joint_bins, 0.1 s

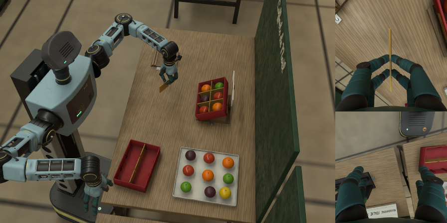R joints -4 119 11 117 -61 83 119, 387 -350 238, 0 0 -100, 0 100 0, 112, tips 19 -66 131, 19 66 131, -19 66 131, -19 -66 131. L joints 109 96 -108 118 -92 92 1, 365 425 123, -1 1 -100, 93 -36 -1, 0, tips 19 5 130, 19 -8 131, -19 -8 130, -19 6 130. Torso joints 699. Base. Camera 859 -834 1581, -23 57 -79, 92 38 1

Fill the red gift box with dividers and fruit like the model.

128 128 128 128 128 128 128 255 128 128 128 128 128 128 128 128 128 128 128 128 125 113 129 127 131 124 132 0 128 128 128 128 128 128 128 128 128 128 128 128 128 128 128 128
